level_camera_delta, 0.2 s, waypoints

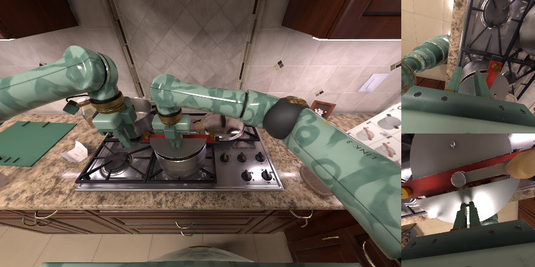R -89 375 322, 0 100 2, 100 0 -2, 7. L -223 312 287, 1 100 0, 1 0 100, 30. Base. Head 0 45. Camera 596, 0 71 71, 100 0 0

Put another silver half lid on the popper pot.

R502514504503499500493 L500500500 B500500500
